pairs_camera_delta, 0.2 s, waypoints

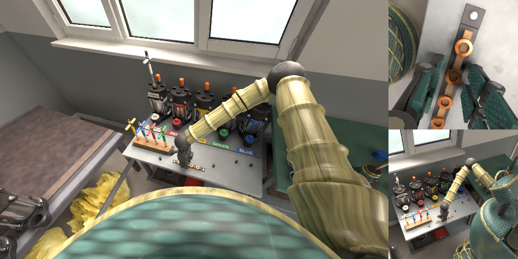R -54 207 863, 0 64 77, 29 -73 61, 34. Base. Camera 824, 0 -64 -77

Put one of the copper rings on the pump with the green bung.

position x=-1 y=+0 z=+0 grip=-20
